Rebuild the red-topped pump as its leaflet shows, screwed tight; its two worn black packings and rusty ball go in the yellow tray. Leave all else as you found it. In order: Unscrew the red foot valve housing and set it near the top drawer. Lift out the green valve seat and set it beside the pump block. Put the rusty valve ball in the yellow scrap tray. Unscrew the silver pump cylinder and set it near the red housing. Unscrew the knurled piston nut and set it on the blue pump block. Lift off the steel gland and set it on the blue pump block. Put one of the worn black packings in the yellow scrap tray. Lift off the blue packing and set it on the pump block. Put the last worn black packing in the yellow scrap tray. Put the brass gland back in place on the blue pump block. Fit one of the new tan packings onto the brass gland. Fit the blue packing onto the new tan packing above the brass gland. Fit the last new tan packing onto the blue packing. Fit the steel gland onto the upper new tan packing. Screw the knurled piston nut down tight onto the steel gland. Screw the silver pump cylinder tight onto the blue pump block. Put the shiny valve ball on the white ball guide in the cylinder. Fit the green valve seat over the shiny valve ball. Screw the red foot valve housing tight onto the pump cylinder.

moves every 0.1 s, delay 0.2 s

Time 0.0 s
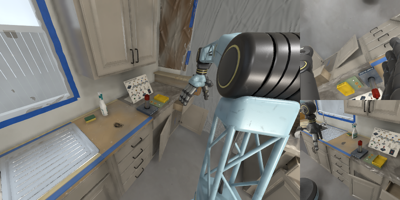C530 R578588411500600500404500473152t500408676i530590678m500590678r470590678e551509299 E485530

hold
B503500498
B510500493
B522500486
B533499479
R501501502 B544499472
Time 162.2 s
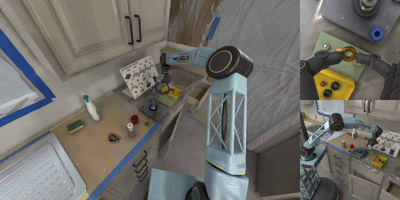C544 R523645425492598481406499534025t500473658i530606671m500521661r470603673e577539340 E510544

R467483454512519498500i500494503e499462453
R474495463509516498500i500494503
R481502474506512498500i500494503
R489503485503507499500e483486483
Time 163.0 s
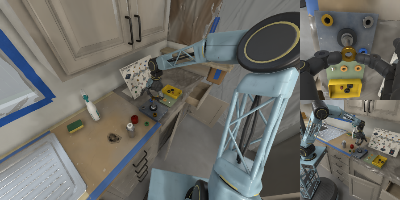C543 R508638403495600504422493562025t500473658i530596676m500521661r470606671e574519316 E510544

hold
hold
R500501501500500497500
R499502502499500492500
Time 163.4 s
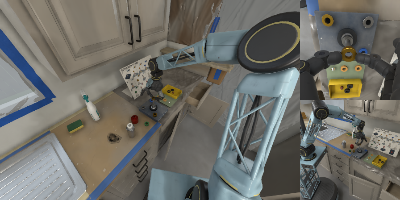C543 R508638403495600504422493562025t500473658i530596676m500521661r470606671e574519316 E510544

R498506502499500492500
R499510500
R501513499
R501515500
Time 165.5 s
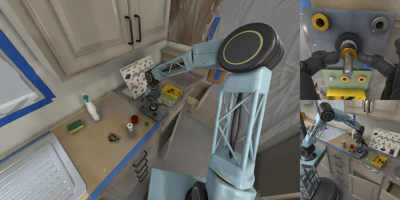C543 R508656404503600504422500562038t500467658i530606671m500528661r470612668e568525326 E510544

R500496500i500511492m500500499r500508493
R500490500i500507494r500504496
R500478500i500503497
R501468500i500502498r500505496e503491487
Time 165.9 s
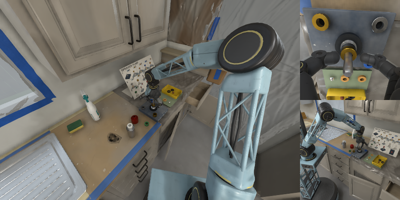C544 R508655404503600504422500562038t500468658i530623658m500530660r470622660e568525325 E510544

R503466506499503500500r500505496e504493490
R506472515499506500500e503499498
R510489530499511500500i500504496e501509513
R514506542499516501500
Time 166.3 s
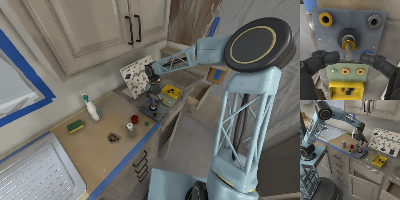C543 R509644406503600504423500564038t500468658i530622659m500530660r470625657e569522322 E510544

R519525553499520502500
R522538560499522502500i500503497
R521543558499522501500i500503497
R519543553500520501500
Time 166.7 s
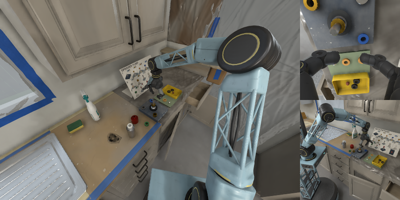C543 R515648423502600501440500580038t500468658i530622660m500530660r470624658e570533335 E510544

R514535540501515501500e500534531
R510524526501510501500
R505512513i500503497
R501504505
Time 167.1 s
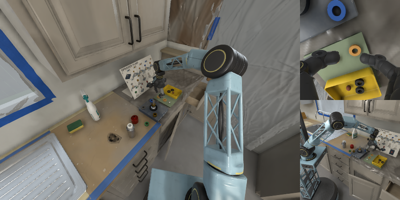C544 R521663441500600499461501592038t500468658i530621660m500530660r470624658e569547349 E510544

hold
Ri500503497
hold
R500502500i500503497
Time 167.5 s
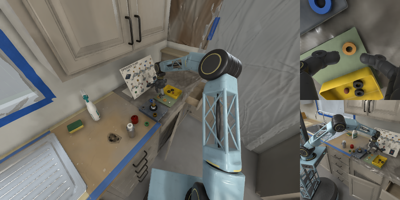C543 R522665444500600500463500593038t500468658i530620661m500530660r470624658e569548350 E510544

R500508500i500503497
R500514500i500503497
R500516500i500503497
R500514500t500503500i500507493m500498500r500501499
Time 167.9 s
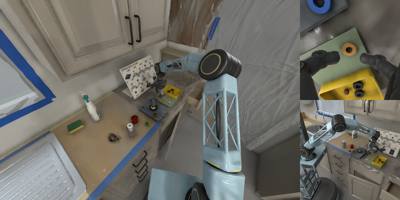C543 R522668444500600500463500593038t500468658i530617663m500530660r470624658e569549350 E510544

R500510500t500505500m500495500
Rt500505500
R501502500t500504500m500495500
Rt500503500m500495500
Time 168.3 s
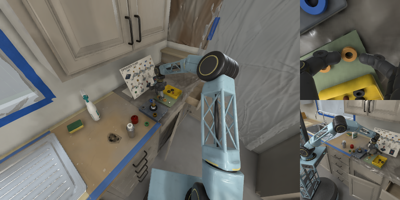C544 R522672444500600500463500593031t500472658i530619662m500526660r470623659e569551352 E510544

Rm500495501
Rt500500499m500499500
Rt500503498i500505496m500494497r500501499
Rt500509495i500501499m500485492r500498502
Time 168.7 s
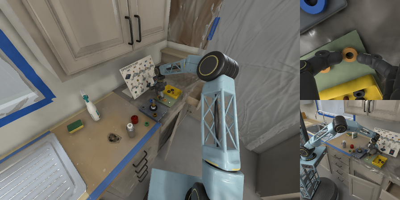C543 R522672444500600500463500593026t500473659i530619662m500523661r470623659e569551352 E510544

Rt500514492i500497502m500477486r500494505
R500496499i500493505r500491507
R500492499t500516491i500494505m500475486r500491506
R499482498500501500500i500497502r500494504
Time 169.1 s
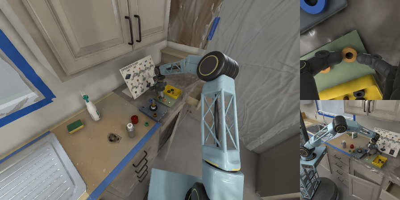C544 R522672444500600500463500593026t500473658i530613667m500522660r470615665e569551351 E510544

R499474496500502500500i500499500r500498501
R496464488500505500500i500499501
R492458478500508500500i500495503r500503498e498471475
R487455465500513500500e495463466
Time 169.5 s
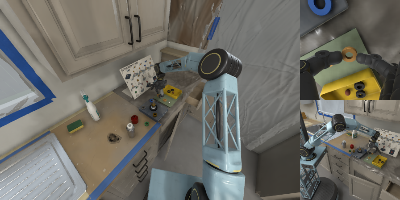C544 R521663442500600500466500594025t500473659i530609669m500522660r470604673e568546347 E510544

R484454453500517500500e492457458
R482458445499520500500t500517491i500497501e488455452
R480462442499521500500e487458450
R482473447499520500500i500497502e487467456
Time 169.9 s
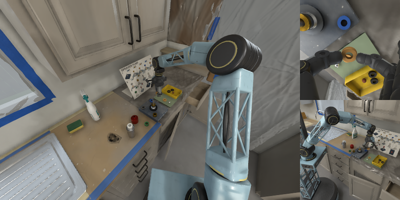C543 R516645425500600501487499599025t500473659i530603673m500522660r470604673e566529331 E510544

R484484454499517500500i500495502
R489495465498513500500
R492502477498508500500
R496504488499504500500t500517490i500497501m500476487
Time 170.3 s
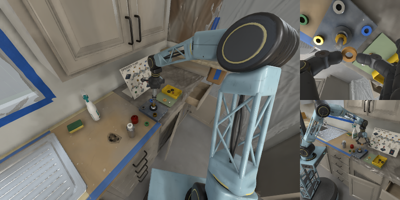C543 R509637406500600501511499599025t500473659i530598675m500522660r470604673e561517315 E510544

hold
hold
R500500501
hold
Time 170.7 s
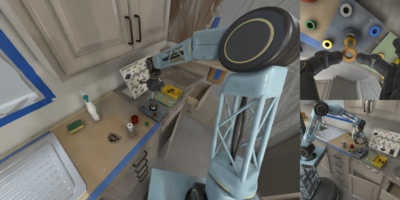C543 R508638403500600501515499599025t500473659i530595676m500522660r470604673e560517314 E510544

hold
R500501500
R500503501
R500507501
R501511501
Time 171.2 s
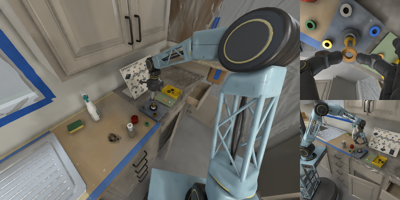C543 R508638403500600500515500599025t500473659i530595676m500522660r470604673e560517314 E510544

R501514500
R501516500
R500516500
R500518500
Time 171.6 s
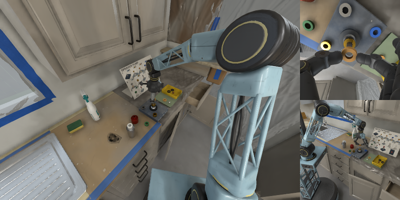C543 R508643404500600500515500599025t500473659i530595676m500522660r470604673e560518317 E510544

R500521500
R500521500
R500521500
R500520500
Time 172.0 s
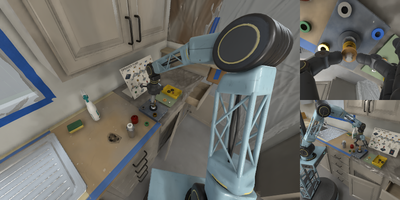C543 R508649404500600500515500599025t500473659i530595676m500522660r470605673e559520320 E510544

R500516500
R500511500
R500508500
hold
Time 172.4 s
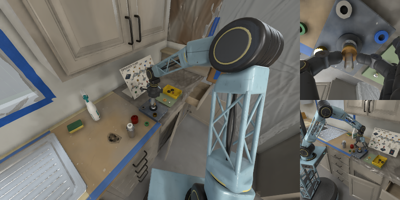C543 R508654404500600501515499599026t500473658i530595676m500522660r470605672e559521322 E510544

hold
R500505500
R500501500
R500499500
R500498500
R500497500
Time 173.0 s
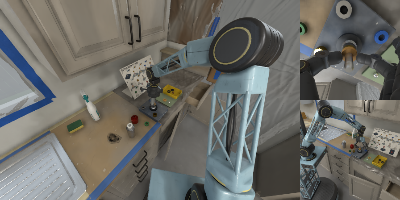C544 R508654404500600500515500599025t500473659i530595676m500522660r470605672e559521321 E510544

R500496500
hold
Rm500475485
hold
hold
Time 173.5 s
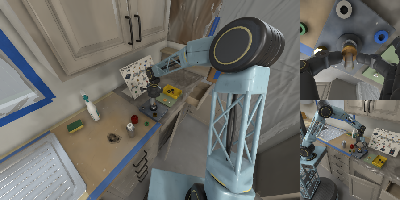C544 R508653404500600500515500599025t500474659i530595676m500522661r470605672e559521321 E510544

R500502500
R500505500
R500506500
Rt500512494m500480490r500502498
R500503500t500504498m500493497r500501499
R500501500t500499500m500500501r500501500
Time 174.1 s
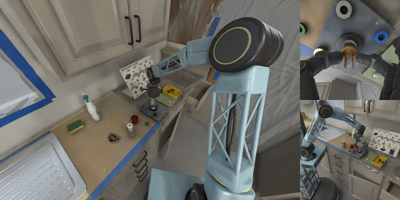C543 R508654404500600501515499599025t500473659i530595676m500522660r470605672e559521321 E510544

R500500499m500501501
Rt500499500m500502501e504501502
Rm500502500
R501501500t500497500i500502499m500504500
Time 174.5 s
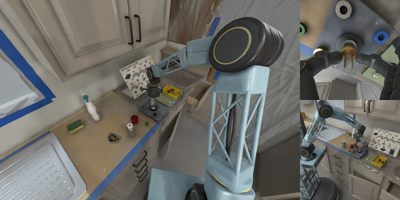C544 R508654404500600501515499599026t500473659i530595676m500522661r470604673e559521321 E510544

Rt500494500i500511494m500507500r500508495
Rt500496499i500517491m500506499r500514490
Ri500516490r500515489
R500496500i500515490r500510492
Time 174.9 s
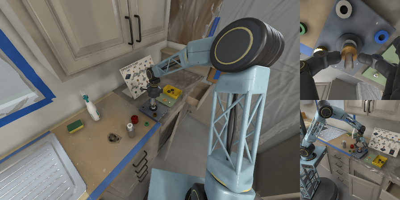C543 R508654404500600500515500599035t500469658i530601673m500527661r470609670e560521322 E510544

R500489500i500512491r500508493
R500477501500502500500i500509493
R499464503500503500500i500506495r500504496
R498463513500510500500r500505496
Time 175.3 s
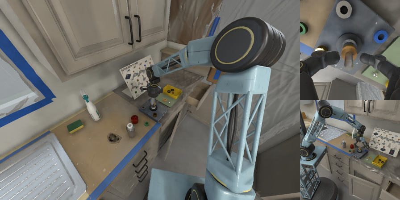C544 R508651404500600500515500599039t500468657i530620661m500530660r470621660e560520320 E510544

R496473526500519500500t500501500
R495497539499527500500i500501499
R493521545499531500500r500501499
R494538538500527500500
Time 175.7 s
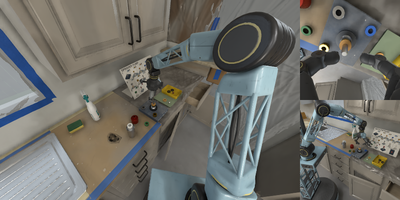C543 R507639411500600501533499594039t500468657i530624657m500530660r470624657e557521321 E510544

R496545526501519500500
R499539512501510500500
R500528504e500512513
R500515500
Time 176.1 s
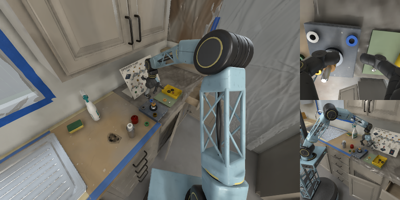C544 R505653424500600499562500579038t500468657i530624657m500530660r470625657e552531334 E510544

R500506499
R500501499
hold
hold
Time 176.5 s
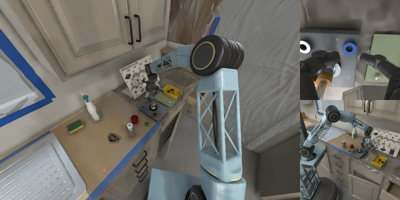C543 R505659424500600500563500578038t500468657i530624657m500530660r470625657e552533336 E510544

hold
R500501500
R500506501
R501513501
R501516501
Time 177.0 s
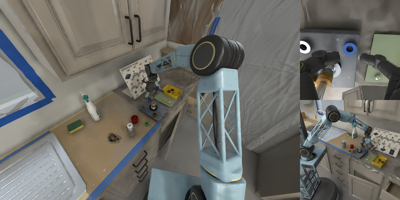C543 R505659424500600500563500578038t500468657i530624657m500530660r470625657e552533336 E510544

R500515500t500502500m500498500
R500510500t500505500m500495500
R500506500
Rm500495500
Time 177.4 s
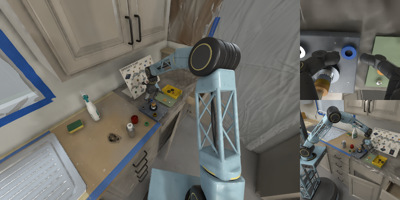C543 R505665425500600500563500578036t500469657i530624657m500529660r470625657e552535338 E510544

Rt500503500m500495500
Rm500495500
Rt500503500m500495500
Rt500499500m500499500
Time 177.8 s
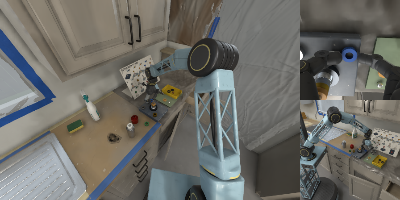C543 R505666425500600500563500578026t500474658i530624657m500523660r470625657e552535338 E510544

Rt500504497i500497503m500491495r500496503
Rt500510494i500494505m500482490r500493506
R500497500t500515492i500493506m500477486r500493506
R500492500i500492506r500492506
R500483500t500517492i500492506m500475486r500492506
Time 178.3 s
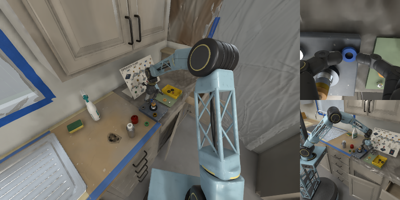C543 R505666425500600500563500578025t500473658i530621660m500521660r470620661e552535338 E510544

R500473500i500492506r500492506
R500463498500501500500t500517491i500492505r500492505
R501456496500503500500i500492505r500492505
R503453487500510500500i500492505r500492505
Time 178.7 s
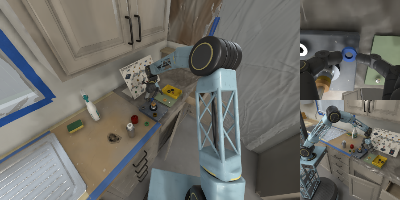C544 R505658425500600500563500578024t500473659i530611667m500521660r470611668e552531334 E510544

R504454475499520500500i500492505r500492505
R506463464499530500500i500492504m500476487r500494503e499471459
R507477458499536500500e498472458
R508493461499533500500i500496502e497479465
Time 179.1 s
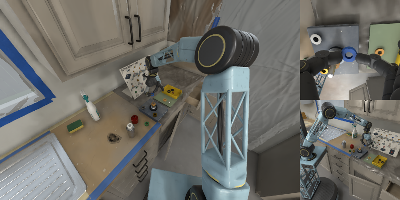C544 R506640418500600500576500564024t500473659i530601673m500521660r470601674e552521321 E510544

R505504471499524500500i500497501r500497501e497487478
R502507484499513500500
R501505494499506500500t500517490r500497501
hold
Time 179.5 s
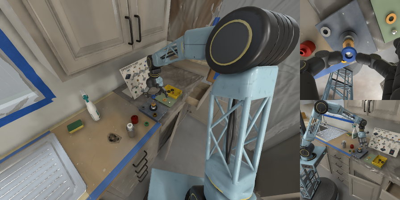C543 R509637404500600500596500529024t500473659i530596676m500521660r470597675e551515310 E510544

hold
hold
R500502500
R500503500
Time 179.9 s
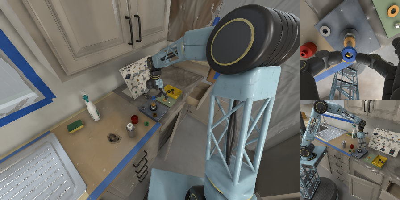C544 R509638403500600500597500526024t500473659i530595676m500521660r470595676e551515310 E510544

R500507500500499499500
R500510501
R500514500
R501515500
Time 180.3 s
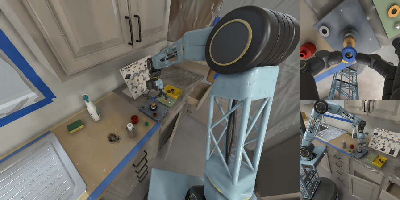C543 R509640404500600500596500527024t500473659i530595676m500521660r470595676e551516312 E510544

R501514500
R500515500
R500517500
R500519500
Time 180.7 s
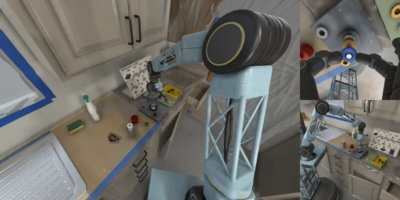C543 R509645404500600500596500527024t500473659i530595676m500521660r470595676e550517314 E510544

R500519500
R500518500
R500515500
R500511500
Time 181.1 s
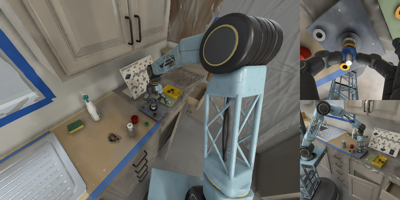C543 R509651404500600500596500527024t500473659i530595676m500521660r470595676e550518316 E510544

hold
hold
R500505500
R500502500
R500500500
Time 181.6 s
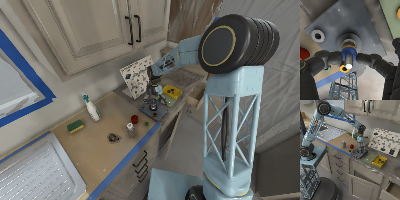C543 R509652404500600500596500527025t500473658i530595676m500521660r470595676e549519317 E510544

R500498500
R500497500
hold
R500497500t500517491m500475485
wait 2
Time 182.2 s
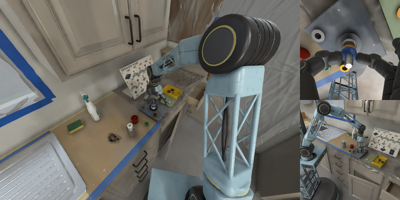C544 R509651403501600500596499527024t500474659i530595676m500521661r470595676e549518316 E510544

R500502500
R500505500
R500506500
Rt500513493m500480489
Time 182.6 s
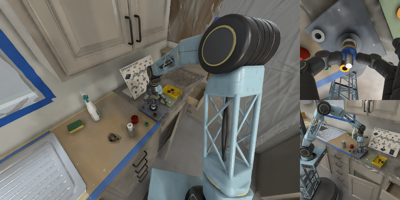C543 R509652404500600500596500527024t500474659i530595676m500521660r470595676e549518317 E510544

R500503500t500504498m500493497
R500501500t500499500m500500501
hold
Rt500499500m500501500
R500501500t500498500m500502500
Rt500496500m500504500
Rt500494500i500510495m500509500r500510495
Rt500496500i500517491m500507500r500519489
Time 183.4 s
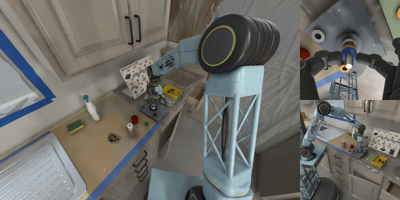C543 R509652404501600500596499527027t500472658i530595676m500523660r470595676e549518316 E510544

Ri500517490r500520488
R501497500i500516489m500501500r500518488
R501492500i500513490r500511492
R501484501500501500500i500510493r500508494
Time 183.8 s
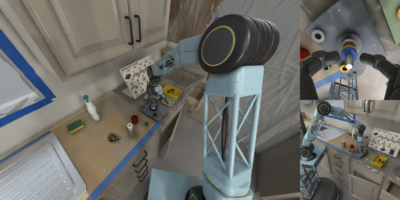C543 R509652404501600500596500527039t500468658i530611667m500530661r470614665e549518316 E510544

R502473502500502500500t500501500i500506495
R506470507500505500500i500503498
R514475515500509500500r500501499
R523492526500515500500i500501499
